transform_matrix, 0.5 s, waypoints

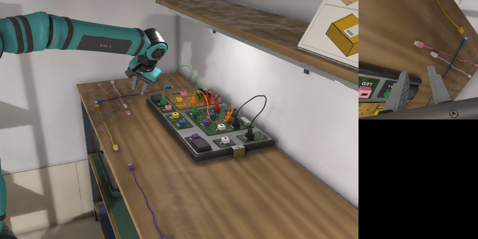R 699 87 124, 9 51 -85, -41 80 43, 30. Base. Camera -136 -1011 616, 63 66 -41, 72 -69 -1
matrix: -0.907 -0.410 0.093 0.699 -0.310 0.802 0.511 0.087 -0.284 0.434 -0.855 0.124; gripper: 0.030
base: 0.000 0.000 0.000

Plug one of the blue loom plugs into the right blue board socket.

matrix: -0.958 0.125 -0.257 0.720 0.050 0.958 0.281 0.245 0.282 0.257 -0.925 0.090
